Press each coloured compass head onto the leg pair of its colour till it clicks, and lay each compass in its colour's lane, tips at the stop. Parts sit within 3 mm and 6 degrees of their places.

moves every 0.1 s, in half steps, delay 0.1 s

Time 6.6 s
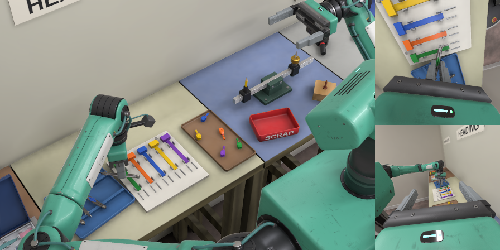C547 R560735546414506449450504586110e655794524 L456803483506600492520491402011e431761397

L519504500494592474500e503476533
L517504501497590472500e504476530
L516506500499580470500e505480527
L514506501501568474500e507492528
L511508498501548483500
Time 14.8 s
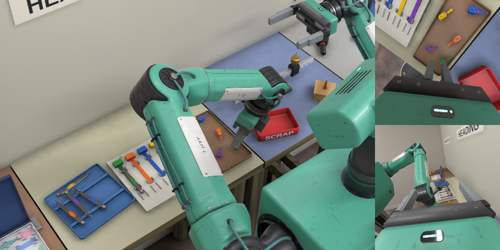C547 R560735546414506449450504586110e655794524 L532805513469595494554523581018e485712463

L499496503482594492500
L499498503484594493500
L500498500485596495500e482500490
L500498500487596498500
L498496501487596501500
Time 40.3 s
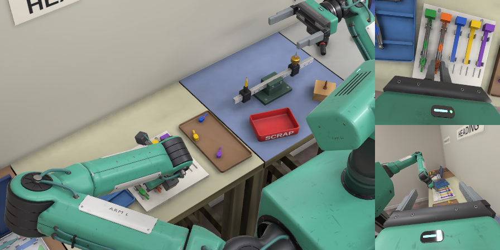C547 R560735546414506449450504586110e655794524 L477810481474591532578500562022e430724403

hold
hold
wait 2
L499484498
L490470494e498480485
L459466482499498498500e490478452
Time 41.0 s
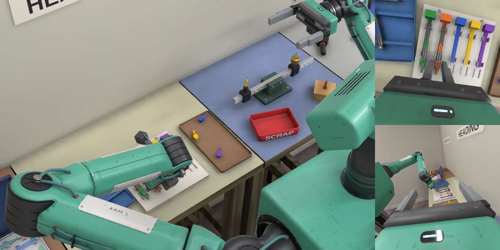C547 R560735546414506449450504586110e655794524 L476809481474591532578500562022e430724403

L425472472498494497500e484484423
L405480466498494497500e485494409
L399488463496494498500e489500411
L396492462496494498500e494506415
L397496464497492499500e496508423
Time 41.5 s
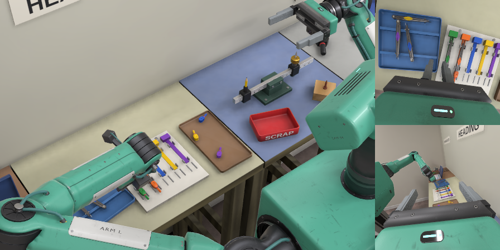C547 R560735546414506449450504586110e655794524 L456803474475592529576500565022e427720382

L401500463497492499500e500510437
L411504467497494499500e501508446
L435506476499496498500
L461506486
L484504493
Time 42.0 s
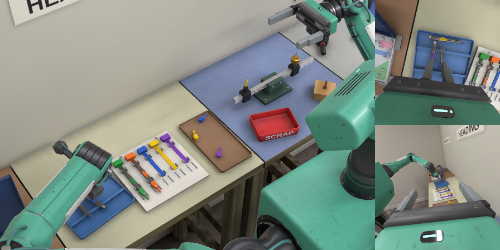C547 R560735546414506449450504586110e655794524 L433803466475593526572500569022e427723365

L496500498
hold
hold
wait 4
L502512496500498500500
L502524496
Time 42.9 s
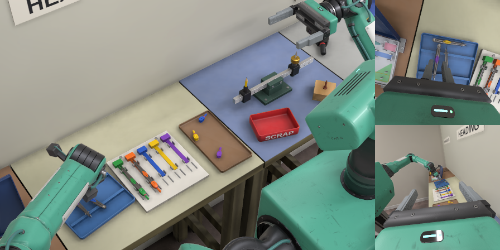C547 R560735546414506449450504586110e655794524 L429804465475593526572500570022e427723364

L502526496
L501520497
L501510497
hold
hold
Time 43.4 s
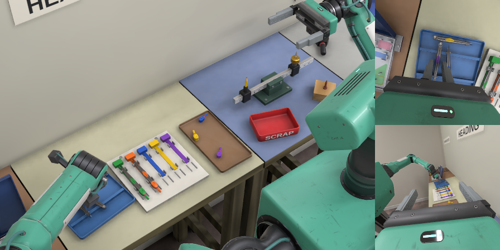C547 R560735546414506449450504586110e655794524 L429810464475594525571500570022e426726365

L502498499499500498477
hold
hold
hold
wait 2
L502490499
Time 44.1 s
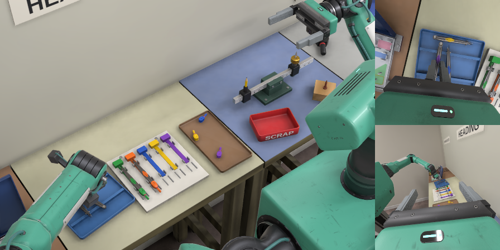C547 R560735546414506449450504586110e655794524 L429810464476594525571500570011e426725365

L503480501498504501500
L514472508492520502500e500482516
L529470518484540505500e501472537
L546474531475562505500e501468560
L557480538471578506500e504470577
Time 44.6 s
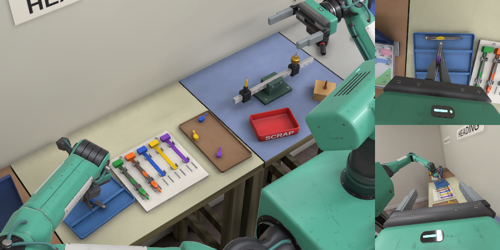C547 R560735546414506449450504586110e655794524 L434804467479595522584507553011e427722368

L561486540469586502500e506472580
L561490540472590500500e510480583
L562492542475590496500
L564494541475592494500
L564494541479592492500
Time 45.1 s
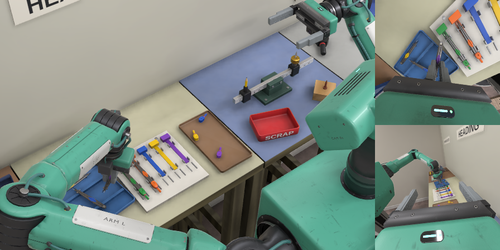C547 R560735546414506449450504586110e655794524 L450802479491599508595511470011e429715389

L561496540482592490500
L561496540483592487500e522510580
L564498541485592483500e525514581
L562500542489592481500e525520573
L561502540489592478500e527528572
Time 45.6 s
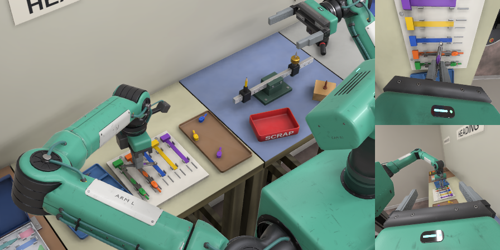C547 R560735546414506449450504586110e655794524 L468801491503600493537492408011e434717410

L561502540493592476500e529536571
L563504539495592473500e531536568
L561506540497588472500
L559506540499584470500
L549510531501572471500
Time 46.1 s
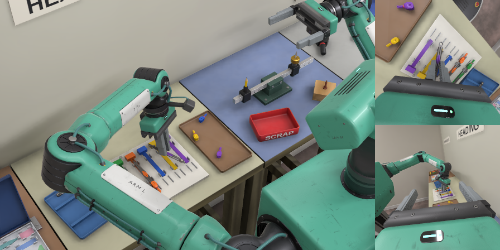C547 R560735546414506449450504586110e655794524 L485802503516596479452489413011e442726429

L539512523502556476500
L525512515502536485500
L514510508502522492500
L505506501
hold
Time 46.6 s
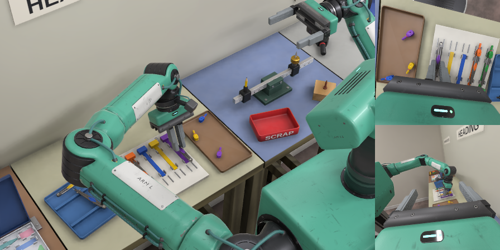C547 R560735546414506449450504586110e655794524 L493806509521594472421500439011e449734439

hold
hold
L501498497
hold
hold
L498498497
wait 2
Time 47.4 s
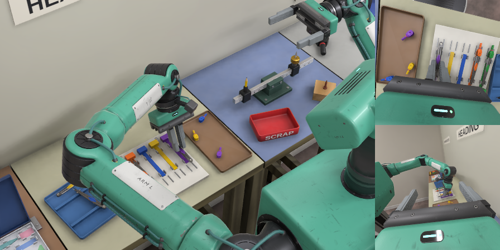C547 R560735546414506449450504586110e655794524 L493806508521594472421500439011e449734439

hold
L499502498
L497506499
L496510500
L497510499502498499500
L499512498
